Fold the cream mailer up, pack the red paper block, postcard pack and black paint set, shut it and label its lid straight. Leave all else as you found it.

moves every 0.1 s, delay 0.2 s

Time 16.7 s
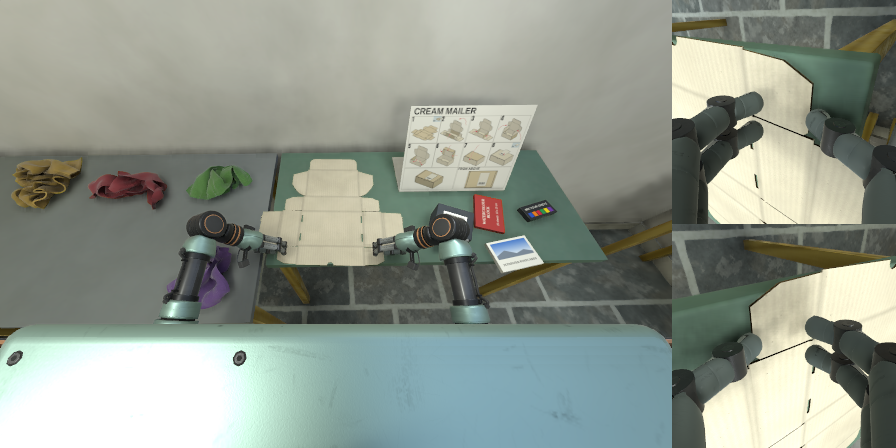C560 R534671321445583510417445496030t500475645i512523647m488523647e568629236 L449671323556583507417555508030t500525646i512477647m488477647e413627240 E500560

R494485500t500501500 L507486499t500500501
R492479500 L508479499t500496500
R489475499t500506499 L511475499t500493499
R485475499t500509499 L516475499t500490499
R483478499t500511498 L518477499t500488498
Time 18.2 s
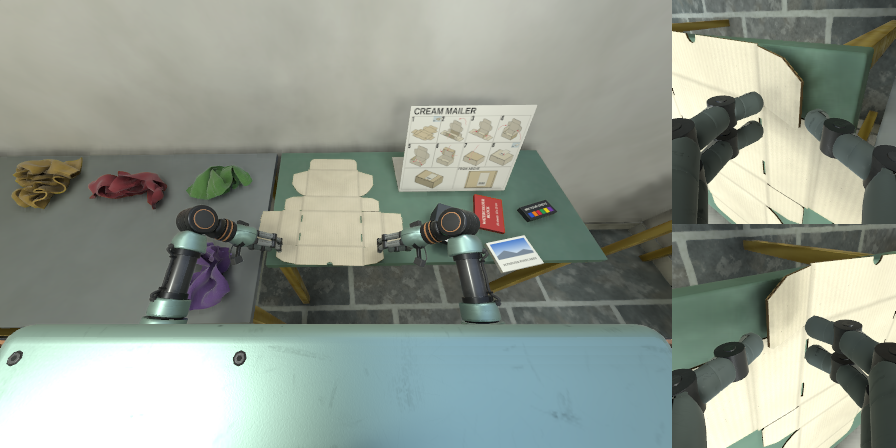C560 R537666322444582510417444496030t500476646i512523647m488523647e573628237 L447666323556582507417556508029t500524645i512477647m488477647e408625240 E500560

R500500499
L500499499
R499499499 L502499499
R490499500 L509499500
R481499500 L515499501
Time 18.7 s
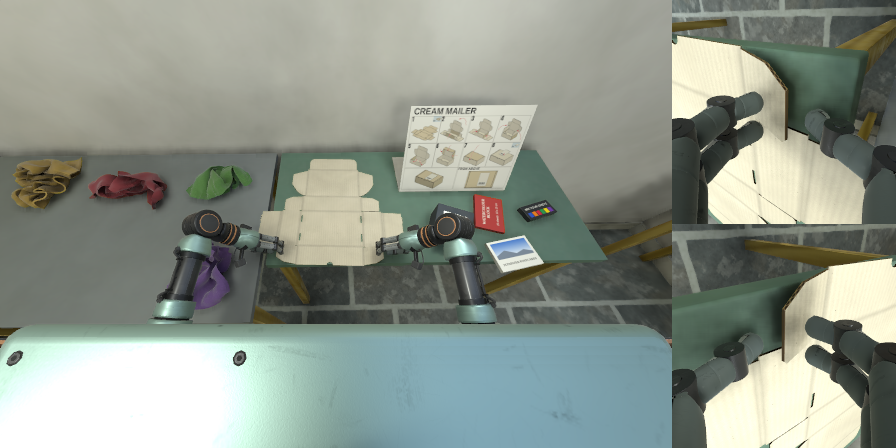C560 R537670321444582510417444496030t500476646i512523647m488523647e572629236 L447670324556582507417556508029t500524645i512477647m488477647e410626240 E500560

R486499499 L511499500
R495499499 L504499499
L501499499
hold
Rt500505500i500496500m500496500 Lt500496500i500505500m500505500
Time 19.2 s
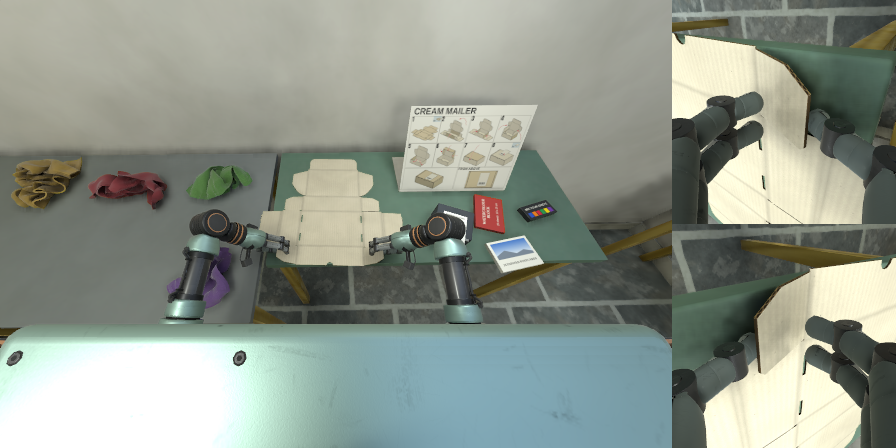C560 R532670321444583510417445496030t500476646i512523647m488523647e565630236 L451670324556582507417556508029t500524645i512477647m488477647e415627240 E500560

Ri500495500m500495500 Li500506500m500506500
Rt500506500i500495500m500495500 Lt500496500
Rt500506500i500495500m500495500 Lt500495500i500506500m500506500
Rt500506500i500495500m500495500 Li500506500m500506500
Rt500506500i500495500m500495500 Lt500495500i500506500m500506500
